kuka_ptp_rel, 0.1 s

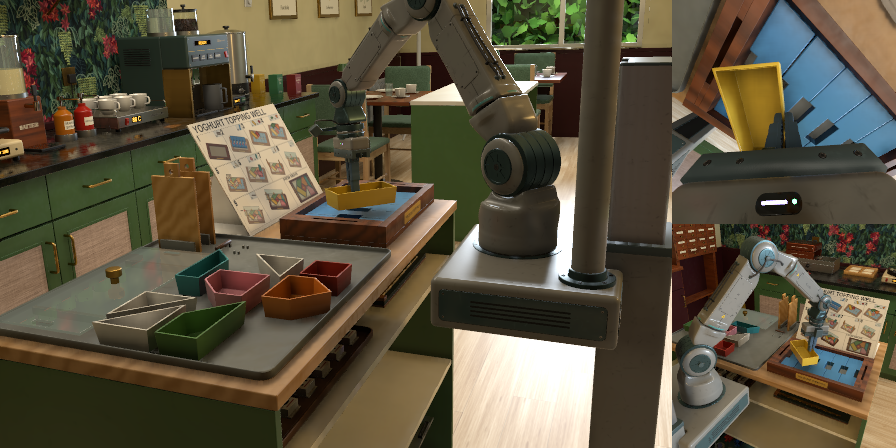R joints 33 32 4 101 -1 53 -75, 489 -245 99, -7 7 -99, 72 -69 -10, 3. Torso joints 536. Base. Camera -136 1302 493, 38 -88 -28, -92 -39 -4

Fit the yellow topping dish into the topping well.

PTP_REL {A1 -0.24, A2 0.14, A3 -0.15, A4 1.20, A5 -0.27, A6 -2.10, A7 0.32}
GRIP(0.0)
